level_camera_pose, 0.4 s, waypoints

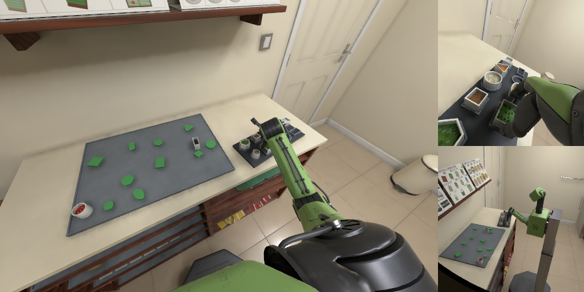R 244 537 492, -11 98 14, 83 1 56, 50, tips 15 14 124, 24 79 125, 6 79 125, -10 43 56. Base. Head -18 48. Camera 592, 0 74 67, 100 0 0
R561634373489598514583501556050t500500500i500500500m500500500r500500500 B500500500 E500500

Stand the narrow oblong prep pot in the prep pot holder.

R551624374488599512572500570057t500497500i500503500m500504500r500499505 E501500
